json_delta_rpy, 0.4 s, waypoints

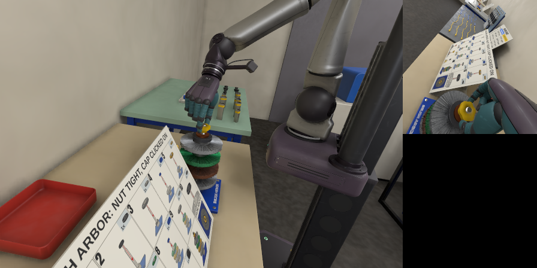R 318 270 239, 0 0 -100, -10 100 0, 21, tips 15 22 124, 15 72 126, 7 43 74, -10 40 66, -21 39 60. Base. Camera 61 796 478, 40 -82 -41, -87 -48 11

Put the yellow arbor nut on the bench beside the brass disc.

{"arm": {"position": {"x": 0.0, "y": 0.2, "z": -0.3}, "rotation": {"roll": 0.2, "pitch": 0.0, "yaw": -0.3}, "grip": 0.04, "thumb": {"thumb_x": 1.4, "thumb_y": 18.6, "thumb_z": -5.1}, "index": {"index_x": 3.4, "index_y": -23.1, "index_z": -6.1}, "middle": {"middle_x": 0.0, "middle_y": 0.0, "middle_z": -4.1}, "ring": {"ring_x": 0.0, "ring_y": 0.5, "ring_z": -4.1}, "little": {"little_x": 0.0, "little_y": 0.0, "little_z": -3.0}}, "base": {"forward": 0.2, "left": 0.2, "turn_left": 0.0}}
